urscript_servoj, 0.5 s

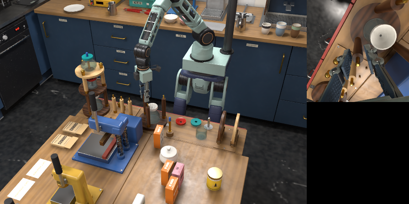R joints 47 34 30 102 -21 50 -146, 482 -199 140, 0 0 -100, 66 75 0, 31. Torso joints 422. Base. Camera 1775 402 1172, -74 -31 -60, -37 93 -3
servoj([0.8152, 0.5893, 0.5252, 1.7750, -0.3703, 0.8765, -2.5467])
rq_move(197)
set_torso([0.422])
set_base([0.000, 0.000, 0.0000])

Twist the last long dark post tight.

servoj([0.8486, 0.6004, 0.5707, 1.7751, -0.4051, 0.8849, -2.7255])
rq_move(232)
set_base([0.000, 0.000, -0.0001])
